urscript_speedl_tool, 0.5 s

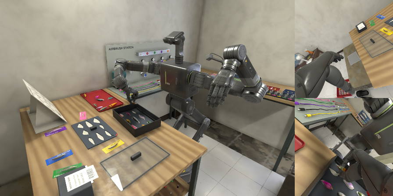R -115 529 1113, 6 100 -5, 72 -1 70, 4, tips 15 33 124, 16 59 125, 6 45 63, -10 43 56, -22 42 51. L 304 297 646, 0 100 0, 65 0 76, 96, tips 15 12 123, 21 -106 124, 4 -106 125, -13 -107 122, -28 -104 102. Base. Camera 625, 0 41 91, 100 0 0

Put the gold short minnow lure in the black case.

speedl(in_tool([-0.014, 0.004, 0.012, 0.00, 0.00, -0.06]), a=5) # right
rq_move(255) # right
set_thumb([0.000, 0.000, 0.000]) # right
set_index([0.000, 0.000, 0.000]) # right
set_middle([0.000, 0.000, 0.000]) # right
set_ring([0.000, 0.000, 0.000]) # right
set_little([0.000, 0.000, 0.000]) # right
speedl(in_tool([0.001, 0.001, -0.001, 0.00, 0.00, 0.00]), a=5) # left
rq_move(0) # left
set_thumb([0.000, 0.000, 0.000]) # left
set_index([0.000, 0.000, 0.000]) # left
set_middle([0.000, 0.000, 0.000]) # left
set_ring([0.000, 0.000, 0.000]) # left
set_little([0.000, 0.000, 0.000]) # left
set_base([0.000, 0.000, 0.000])
